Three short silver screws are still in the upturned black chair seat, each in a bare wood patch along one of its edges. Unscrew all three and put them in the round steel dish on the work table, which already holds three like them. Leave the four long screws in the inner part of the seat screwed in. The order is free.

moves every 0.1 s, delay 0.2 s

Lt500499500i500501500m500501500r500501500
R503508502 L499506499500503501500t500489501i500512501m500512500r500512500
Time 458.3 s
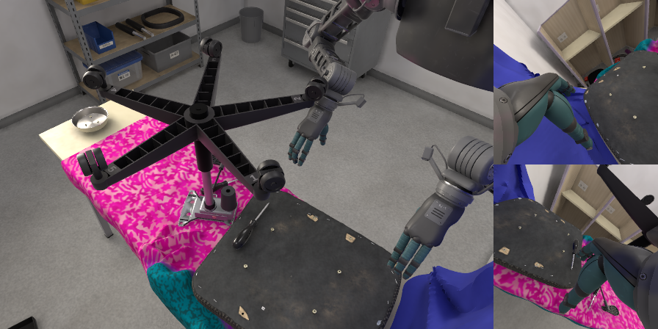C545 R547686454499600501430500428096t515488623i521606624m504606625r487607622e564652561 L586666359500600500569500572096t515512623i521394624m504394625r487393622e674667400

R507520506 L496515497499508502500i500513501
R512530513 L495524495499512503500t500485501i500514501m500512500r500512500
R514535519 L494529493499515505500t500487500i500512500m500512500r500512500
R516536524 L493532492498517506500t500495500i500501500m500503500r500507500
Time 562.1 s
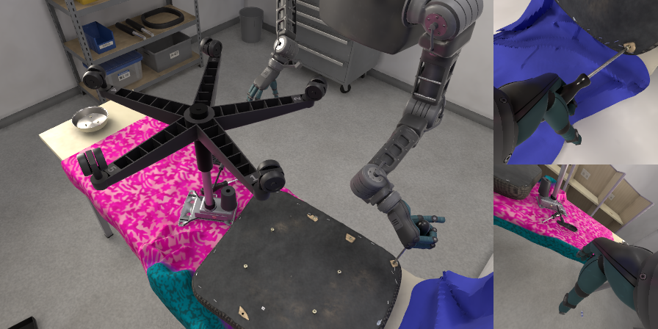C545 R517718560499600500420499440096t515488623i521606624m504606625r487607622e539616649 L623696385597521488517477596016t498500623i519469585m505468583r492471578e635670482

L497500484499541499500r500499500e586473488
L492501485500545500500m500499500e580465488
L485501488500545501500e571459485
L484500489500545500500r499499500
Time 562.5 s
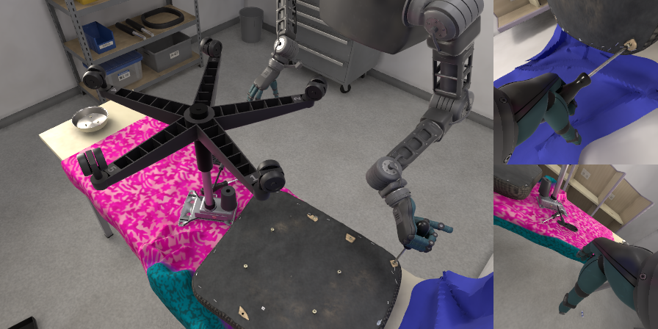C545 R517719560499600500420500440096t515488623i521606624m504606625r487607622e539616648 L620696378583521447556478580016t498500623i519469585m505468583r492471578e653664483

L484500491500545500500
L482499494500544501500
L484500498500537501500
L489501501500526500500
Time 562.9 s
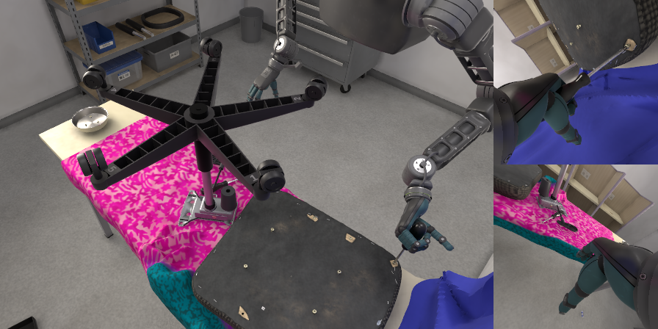C545 R517718560499600500420500440096t515488623i521606624m504606625r487607622e539616648 L612696373541520411590478536017t498500623i519469585m505467583r491470578e680646475

L491500501500519500500e494507517
L492500500500517500500e474527536
L493501501501517500500e462534540
L490502504501521500500e475522517
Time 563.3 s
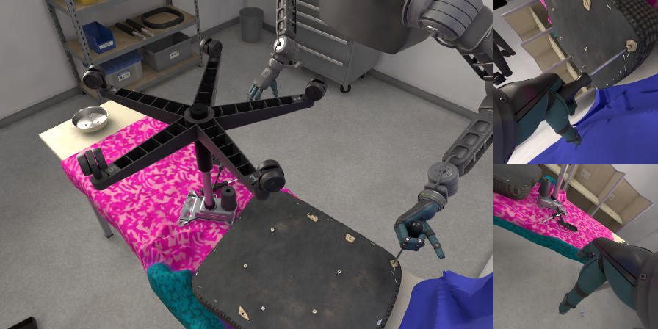C545 R517718560499600500420500440096t515488623i521606624m504606625r487607622e539616648 L605695372497520402597478493017t498500623i519469585m505467583r491470578e684641476

L486500505500531500500e494507486
L485497506499540500500e505500464
L485497510499544501500e508496451
L485498513499545501500e510490439
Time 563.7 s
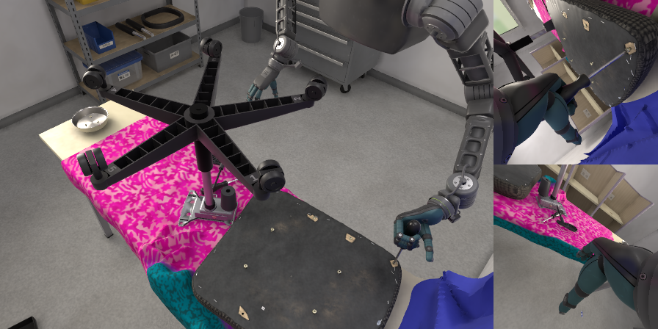C545 R517718561499600500420499440096t515488623i521606624m504606625r487607622e539616649 L600697373469522408590477464017t498500623i519469585m505467583r491470578e674651483

L488498514499545500500
L492498512499538500500
L496499507500521500500
L498500504501507499500
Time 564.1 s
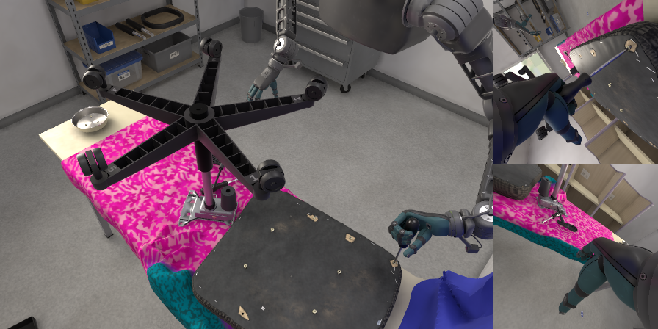C545 R517718560499600500420499440096t515488623i521606624m504606625r487607622e539616649 L592696380419521445550477417017t498500623i519469585m505467583r491470578e678648460

hold
hold
Li500500496m500500495r500500495
Lm500502492r501502492
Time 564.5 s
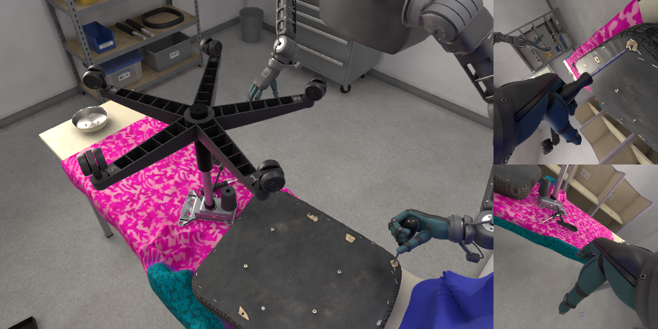C545 R517718560499600500420500440096t515488623i521606624m504606625r487607622e539616649 L591696383410521462534477409017t498500623i519469585m505467583r491470578e677646452

Li500500496m500502492r501502492
Li500500496m500501494r500501493
Lm500499496r500501493
Li500499497m500498497r500501493
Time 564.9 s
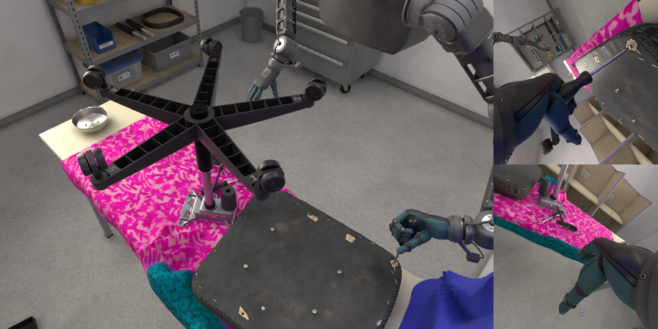C545 R517718560499600500420500440096t515488623i521606624m504606625r487607622e539616648 L591696383410521462534477409016t498500623i519469581m505468575r491471571e677646452

Li500499497m501498497r500500493
Lm501498497
Li500499497m501498497
Li500499497
Li500498497
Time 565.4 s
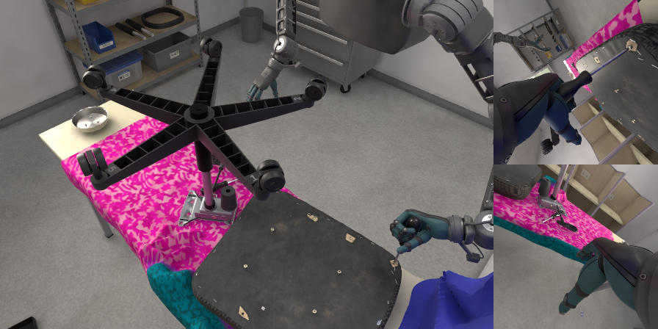C545 R517718560499600500420500440096t515488623i521606624m504606625r487607622e539616648 L591696383410522462534478409018t498500623i519467575m506467571r491472566e677646452

hold
L500500499500497500500
L502501494500485500500i501498498
L505502489500472501500i501499497
L508502489500466501500
L510502489500465500500
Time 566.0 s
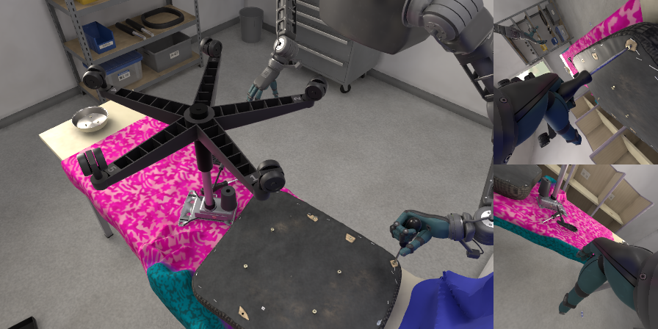C545 R517718560499600500420499440096t515488623i521606624m504606625r487607622e539616649 L591696380417522449546477414019t498500623i520465573m506467571r491472566e678646455

L512502490500464500500
L513503492500464501500
L514503494500464501500
L514504495500464500500
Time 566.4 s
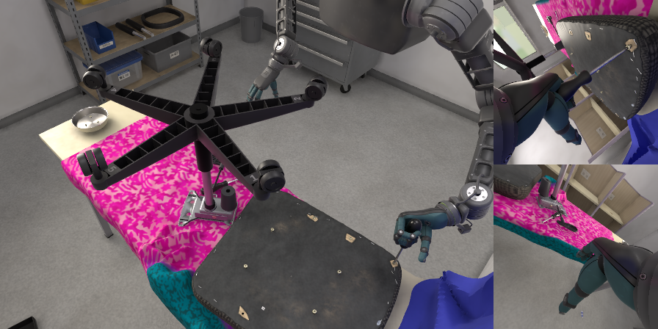C545 R517718560499600500420500440096t515488623i521606624m504606625r487607622e539616648 L597696374452522415582477448019t498500623i520465572m506467571r491472566e678648474

L513503497499469500500
L512502500499475500500e523476473
L511503501499477500500
L511503502499474500500
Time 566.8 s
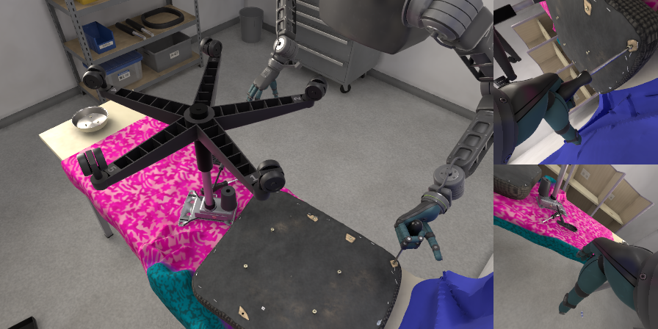C545 R517718560499600500420499440096t515488623i521606624m504606625r487607622e539616648 L605695371496522403597478491019t498500623i520466572m506467571r491472566e682643478

L512503504499468499500
L514504505499465499500
L514504507499464499500
L513504510500464499500
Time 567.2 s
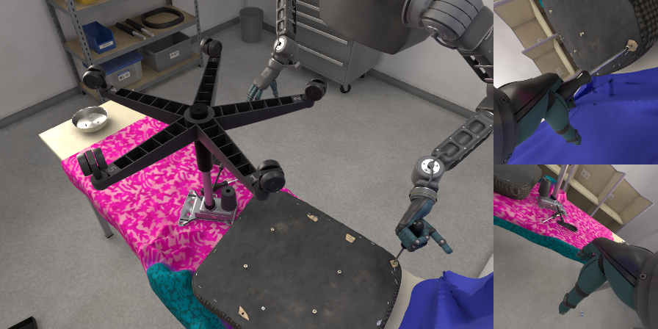C545 R517718560499600500420499440096t515488623i521606624m504606625r487607622e539616649 L611695372535522409593478530019t498500623i520465572m506467571r491472566e684642472

L511504511500464499500e453536511
L510504512500464498500e457529494
L509503513500464498500e460525483
L507503515500463498500e461521477
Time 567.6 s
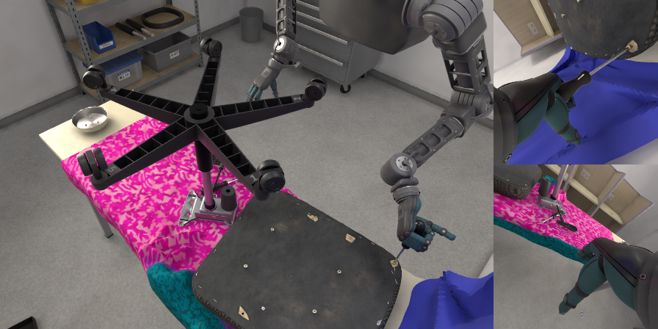C545 R517718560499600500420499440096t515488623i521606624m504606625r487607622e539616648 L619696377575523439566478572019t498500623i520466572m506467571r491472566e667657480

L505503516500464498500e460519476
L502503512500474498500e471512482
L501503506500488498500
hold
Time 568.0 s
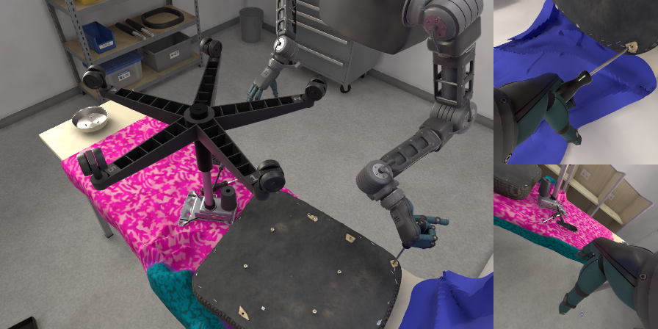C545 R517719560499600500420499440096t515488623i521606624m504606625r487607622e539616648 L623696384596524483523478595019t498500623i520466572m506467571r491472566e652666472

L500503501500499498500
Li500501503m500501503r500501502
Li500501504m500499507r500499508
Li500500504m500498508
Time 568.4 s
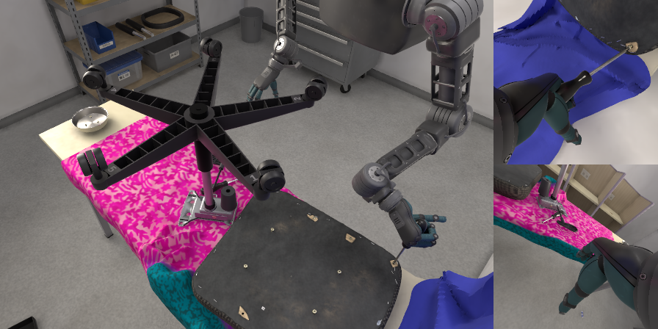C545 R517718560499600500420499440096t515488623i521606624m504606625r487607622e539616648 L623696385597523488517478596019t498500623i520466572m506467571r491472566e648667470

Li500500504m500498508r500498508
Li500501503m500501504r500500505
Lm500502502r500501503
Li500502502m500503501r500502501
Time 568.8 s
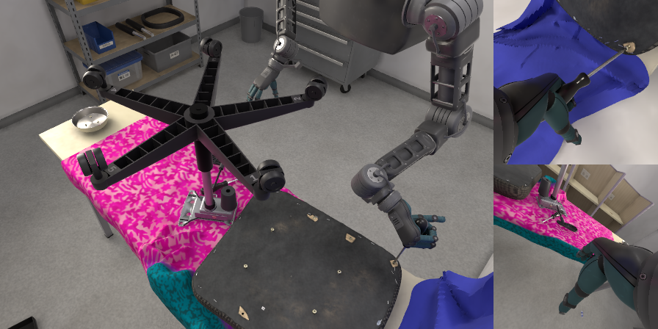C545 R517718560499600500420500440096t515488623i521606624m504606625r487607622e539616649 L623696386597522489516478596019t498500623i520466577m506465580r491471574e648667470

Li500502502m500502500
Li500501503m500501500
Li500501503m500499500r500499500
Li500500504r500498500
Lr500497500
hold
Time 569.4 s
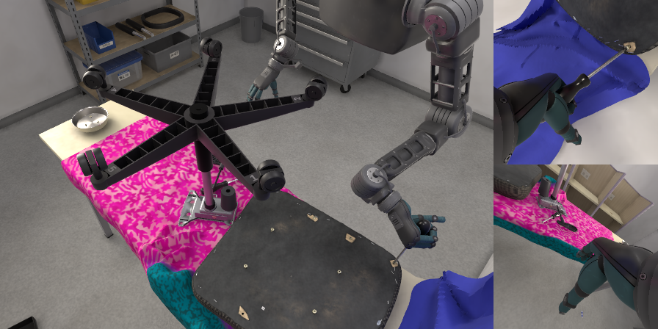C545 R517718560499600500420500440096t515488623i521606624m504606625r487607622e539616649 L623696386597522489516478596016t498500623i520469583m506468582r491472577e648667470

hold
Li499500501r500500501
Li499501501r500500501e491503511
Li499501501e481506522
L499501501e477506526
L499500500i500500499e476504525
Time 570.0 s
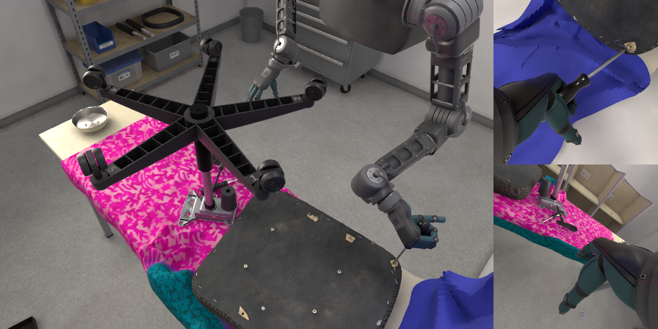C545 R517718560499600500420500440096t515488623i521606624m504606625r487607622e539616649 L623696385597522489516478596017t498500623i519469586m506467582r491470578e647668471

Lr500500499e475503524
L499500500e474502523
L498500496499510500500e504498514
L497499489499527500500e557487496
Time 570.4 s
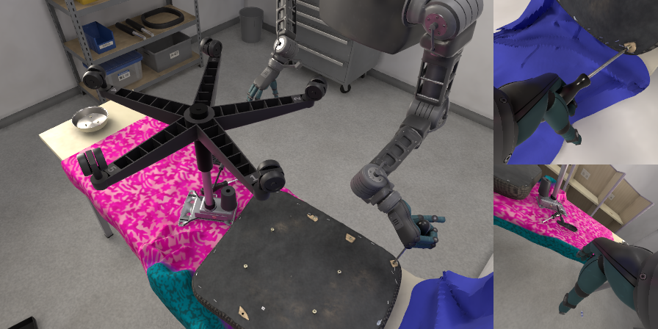C545 R517718560499600500420500440096t515488623i521606624m504606625r487607622e539616648 L623696385597522489516478596016t498500623i519470585m506467582r491470578e636670482

L497499485500540499500e584475488
L493500485500544499500e581466488
L486501487500545500500
L484501489500545501500
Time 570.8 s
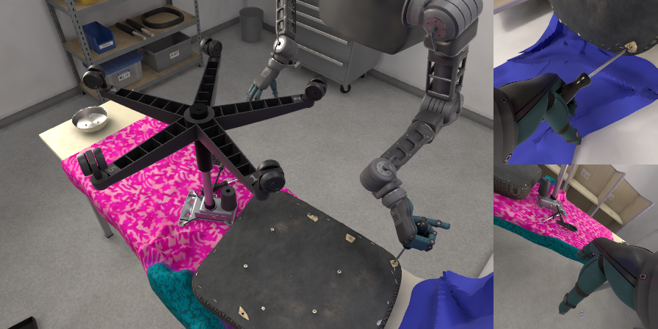C545 R517718560499600500420499440096t515488623i521606624m504606625r487607622e539616649 L621696381591521465540478589016t498500623i519469585m506467582r491470577e652665483

L485499491500545501500
L483499493500545500500
L483500496500538500500
L488501500501527500500
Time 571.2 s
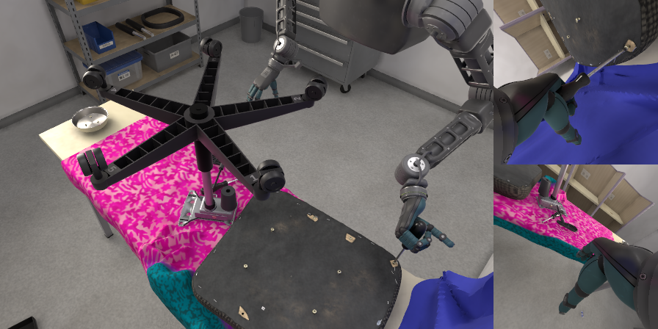C545 R517718560499600500420500440096t515488623i521606624m504606625r487607622e539616649 L614696374551521417586478547016t498500623i519469585m506467582r491470577e679647476

L491500501501519501500
L492499500500516501500
L492499500499516501500e467533542
L493501502500516500500e463533538
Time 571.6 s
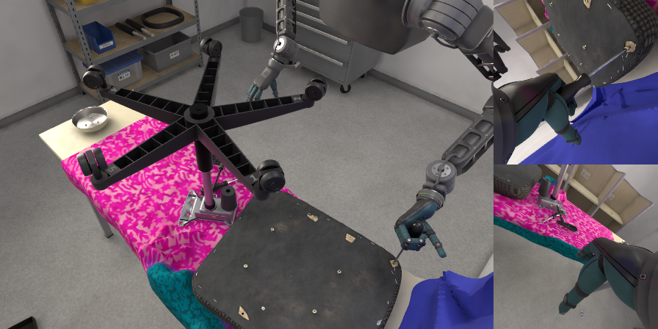C545 R517718560499600500420500440096t515488623i521606624m504606625r487607622e539616649 L606696372503522402597478498016t498500623i519469585m506467582r491470577e686640473

L489502505501524499500e479519510
L486499505500535500500e497506479
L485497507499542501500
L484497511499545501500
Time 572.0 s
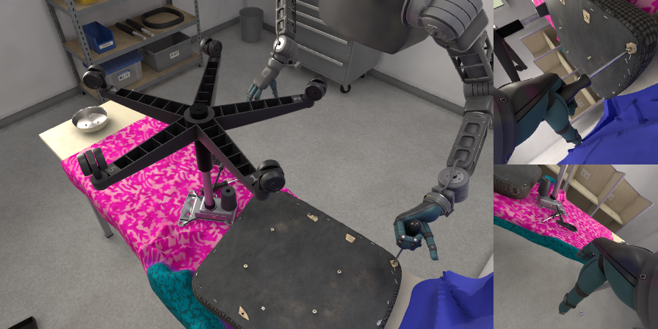C545 R517718561499600500420499440096t515488623i521606624m504606625r487607622e539616648 L601696373477522405593477472016t498500623i519469585m506467582r491470577e675650485

L486498514499545500500
L489498515499544500500
L493498511500532500500
L497499504500515500500
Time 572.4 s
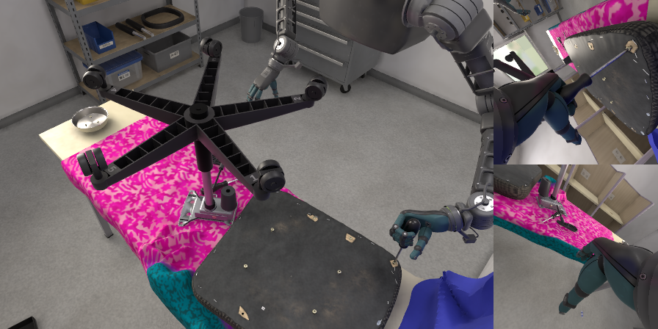C545 R517718560499600500420499440096t515488623i521606624m504606625r487607622e539616648 L593696379425522437559477422016t498500623i519469585m506467582r491470577e677649465

hold
hold
hold
Li500500496m500501494r500501494
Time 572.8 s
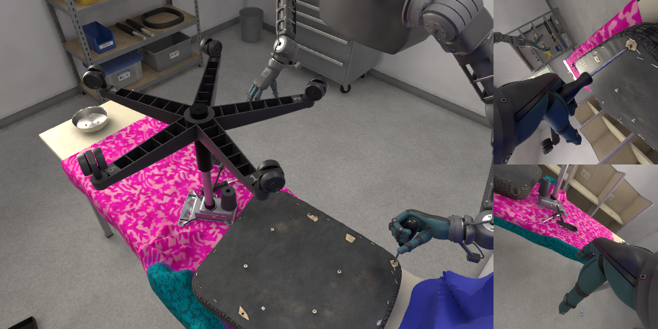C545 R517718560499600500420500440096t515488623i521606624m504606625r487607622e539616648 L591696383410521461534477409016t498500623i519469585m506467582r491470577e676647453

Lm499502493r500502492
Li500500496m499501493
Li500499497m500500495r500500495
Li500499497m500499496r501499495
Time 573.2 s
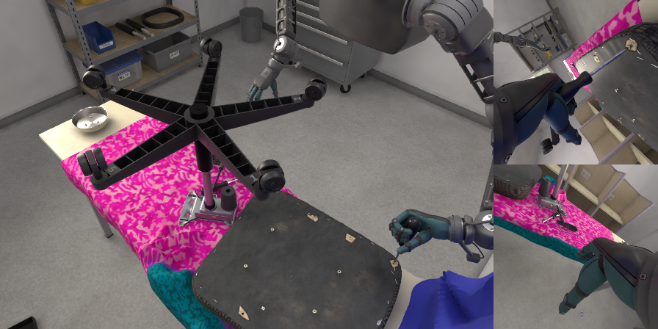C545 R517718560499600500420500440096t515488623i521606624m504606625r487607622e539616648 L591696383410521461534477409016t498500623i519469583m506468579r491471574e676647453

Li500499497m500498497r501499495
Li500499497m500498497r501499494
Li500499497m500498497
Li500499497m500498497
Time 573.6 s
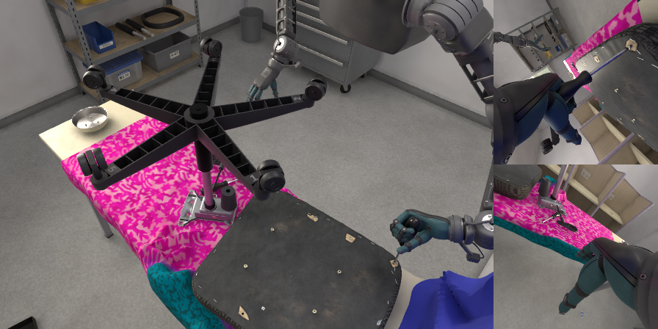C545 R517718560499600500420500440096t515488623i521606624m504606625r487607622e539616648 L591696383410521461534477409017t498500623i519468578m505467572r492471568e676647453

Li500499497m500498496
Li501499497
Li501498497
hold
Le504495496
Li500498497e508489492
L501499500500499500500e509487491
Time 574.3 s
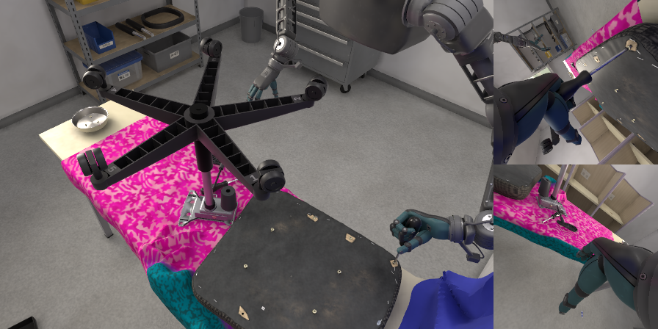C545 R517718560499600500420500440096t515488623i521606624m504606625r487607622e539616648 L591696383410521461534477409019t498500623i520466573m505467571r492471567e676647453

L502500496501488500500e509493509
L504501490501475500500
L507502489501467500500
L510502489500464500500
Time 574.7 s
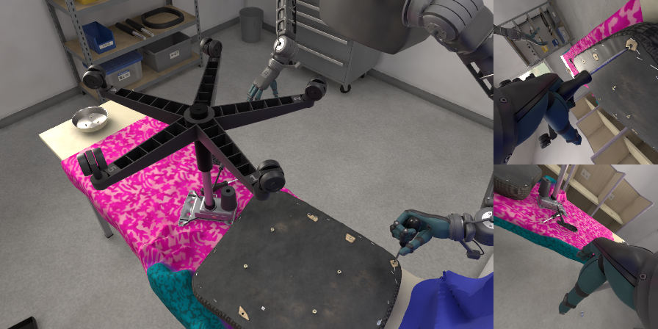C545 R517718560499600500420499440096t515488623i521606624m504606625r487607622e539616648 L591696381416522451544478413019t498500623i520465572m505466571r492471567e680643452

L512502490500464500500
L513503492500464500500
L514503493500464500500
L515503495500464500500
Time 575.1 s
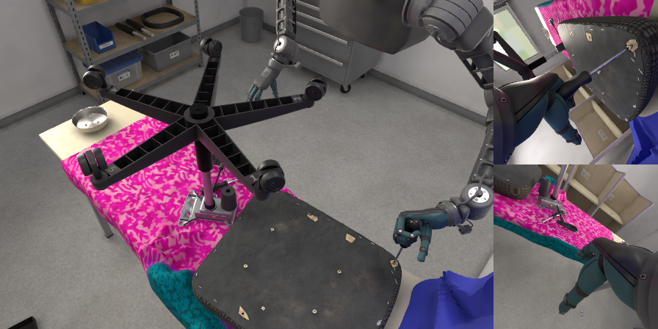C545 R517718560499600500420500440096t515488623i521606624m504606625r487607622e539616648 L596696375445522420577478441019t498500623i520465572m505466572r492471566e681645470

L516503497499464500500
L516503499499464500500e503497498
L516503502499463500500e492510504
L516504504499463499500
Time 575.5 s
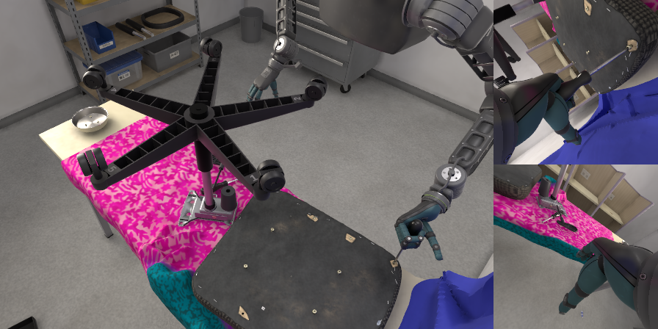C545 R517718560499600500420499440096t515488623i521606624m504606625r487607622e539616648 L605695371498522403597478493019t498500623i520465572m505466572r492471566e684642476

L515504506499464499500
L514504508499464499500e458537522
L512504510499464499500e457534512
L511504511500464499500e462528495
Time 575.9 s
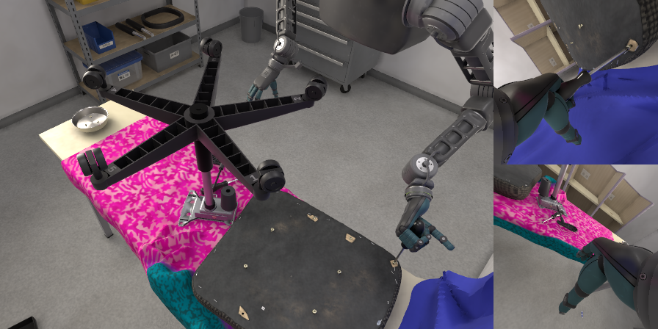C545 R517718560499600500420499440096t515488623i521606624m504606625r487607622e539616648 L614695373547523415588478543019t498500623i520465572m505466572r492471566e678648479

L511504512500464498500e463525486
L510504513499463498500e463523480
L507503515499463498500e463520473
L505503516500464497500e460519477
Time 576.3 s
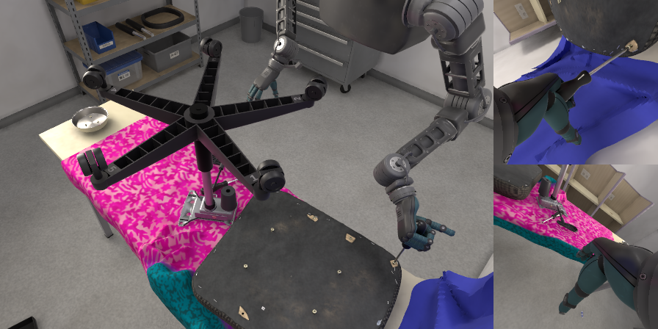C545 R517719560499600500420499440096t515488623i521606624m504606625r487607622e539616648 L620695379583523450555478581019t498500623i520465572m505466572r492471566e663660479

L502503512500475497500e468514487
L500503506500489498500
hold
hold
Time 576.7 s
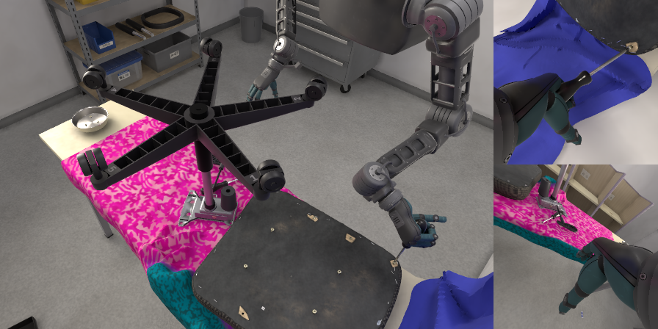C545 R517718560499600500420499440096t515488623i521606624m504606625r487607622e539616649 L622695385596523488518478596019t498500623i520465572m505466572r492471566e649667471

Li500501503m500501505r500501504
Li500501504m500499507r500499508
Li500501504m500498508
Li501500504m500498507r500498508
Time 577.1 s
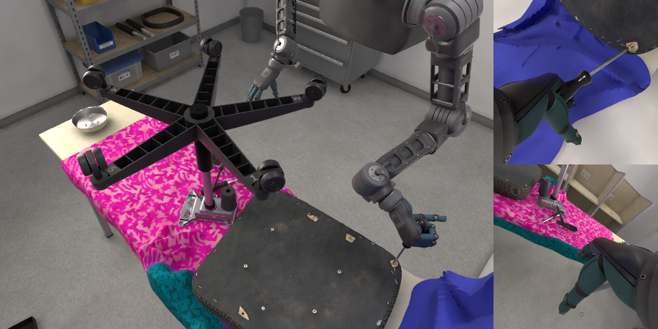C545 R517718560499600500420499440096t515488623i521606624m504606625r487607622e539616649 L623695385597523488517478596019t498500623i519465574m505467574r492472569e648667471

L499500499i500501503m500501503r500500504
Li500501503m500503502r500502503
Li499502502
Li500502502r499500500
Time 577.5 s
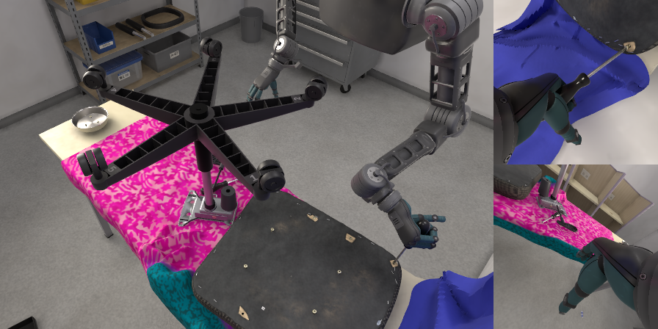C545 R517718560499600500420499440096t515488623i521606624m504606625r487607622e539616649 L623696386597522488517477596019t498500623i520466578m505465582r492470577e647668471

Li500501502
Li500501503
Li500501503
Li500501503
Li500501503
Li499500503e491503511
Le481505522
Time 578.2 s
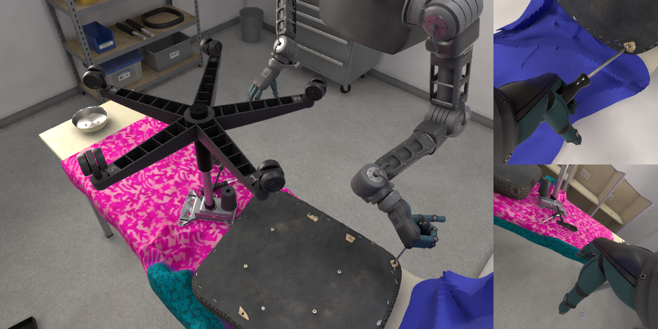C545 R517718560499600500420500440096t515488623i521606624m504606625r487607622e539616649 L623696386597522488516477596016t498500623i520469585m505468582r491471577e647668470

L498501501i500500499e476505526
Le475504525
Le475503524
Li500500499e474502522
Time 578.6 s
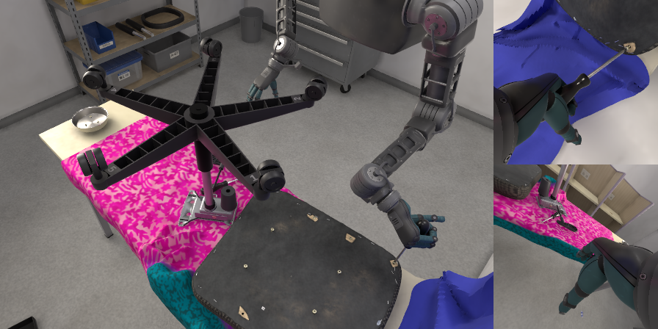C545 R517718560499600500420500440096t515488623i521606624m504606625r487607622e539616648 L623696386597522489516477596016t498500623i519469586m505468582r491471577e641669477

L499500496499509500500
L497499489499526500500e552489498
L496499485499539500500e583477488
L494500484500544500500m501499500e582468488
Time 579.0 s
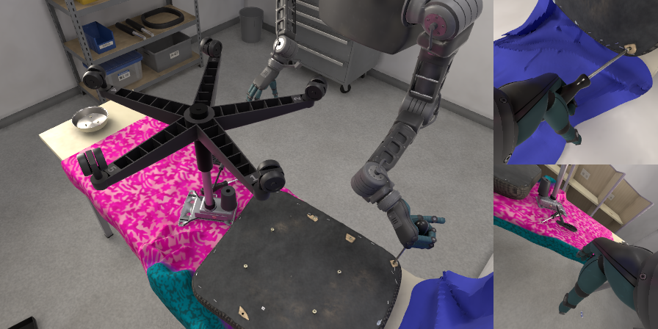C545 R516718560499600500420499440096t515488623i521606624m504606625r487607622e539616649 L622696384595522479525478594016t498500623i519469585m505468582r491471577e633670486

L488501486500544500500r500499500e573461486
L484501489500544500500
L484500491500545500500
L483499493500545501500
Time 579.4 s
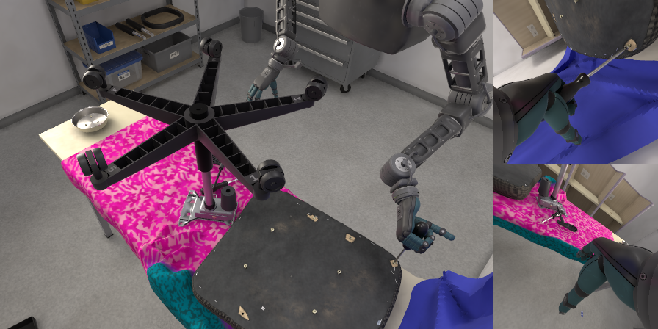C545 R517718560499600500420500440096t515488623i521606624m504606625r487607622e539616648 L617696375565521427576478561017t498500623i519469585m506467582r491470577e666658481

L483499496500540501500
L486500499500530501500
L490500501500522500500
L491499501500520500500
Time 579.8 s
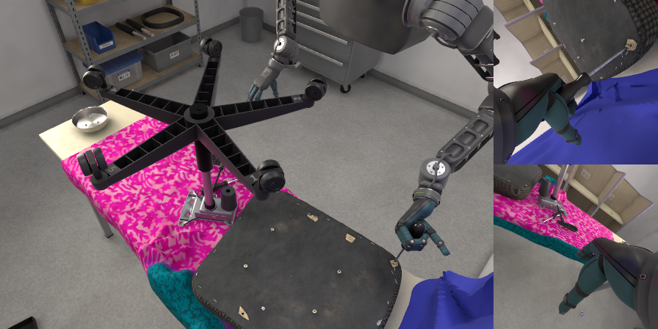C545 R517718560499600500420500440096t515488623i521606624m504606625r487607622e539616648 L607695372512521403597478507017t498500623i519469585m506467582r491470577e685641473

L491500500500519500500e467531536
L489502504501525500500e474525517
L485501507500535500500e492511486
L485497508499542501500e504501462
